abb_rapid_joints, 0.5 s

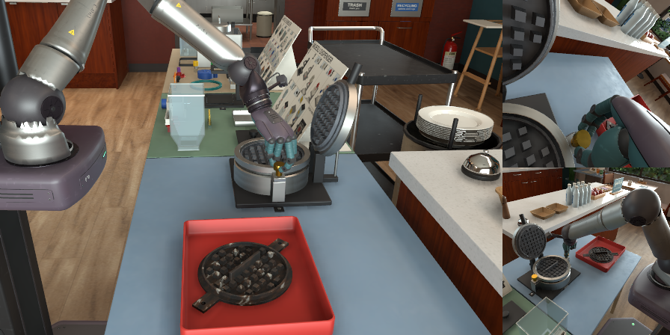R joints -59 47 -47 99 -5 34 79, 557 126 111, 0 1 -100, 66 -75 -1, 20, tips 14 29 124, 24 65 125, 6 64 124, -10 42 56, -22 41 51. Torso joints 637. Base. Camera 468 -865 581, 2 90 -44, 100 -1 2
MoveAbsJ [-59.3,47.2,-46.8,98.8,-4.6,33.8,78.7], vmax, fine, tool0;
g_MoveTo 20.1;
Set_thumb [13.9,29.3,124.1];
Set_index [23.5,64.7,125.3];
Set_middle [6.5,64.1,124.3];
Set_ring [-10.4,42.2,56.0];
Set_little [-21.9,41.4,50.7];
Set_torso [636.6];
Set_base [0.0,0.0,0.0];

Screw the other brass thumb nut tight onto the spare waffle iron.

MoveAbsJ [-50.5,64.2,-51.5,68.5,15.0,85.1,119.1], vmax, fine, tool0;
g_MoveTo 5.2;
Set_thumb [17.5,41.4,121.1];
Set_index [22.5,58.6,124.3];
Set_middle [5.5,60.3,123.3];
Set_ring [-10.6,42.5,55.7];
Set_little [-21.5,41.4,50.7];
Set_base [0.2,0.0,0.0];
